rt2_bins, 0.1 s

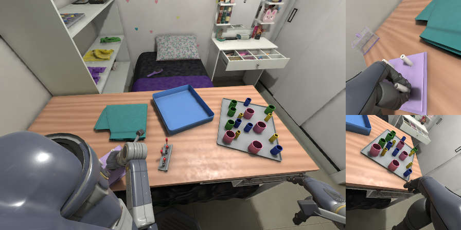R 328 -275 185, 0 0 -100, 100 0 0, 96, tips 15 -12 123, 21 106 124, 4 106 125, -13 107 122, -28 104 102. L 232 351 31, 0 1 -100, 19 -98 -1, 0, tips 14 -38 124, 25 -56 127, 6 -50 125, -10 -43 56, -22 -42 51. Base. Head 24 49. Camera 102 32 665, 60 27 -75, 41 -91 0

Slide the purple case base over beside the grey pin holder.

0 128 127 128 128 128 128 0 128 128 128 128 128 128 128 128 128 128 128 128 128 128 128 128 127 128 128 128 128 255 127 128 129 128 128 128 128 128 128 128 128 128 128 128 128 137 113 127 128 128
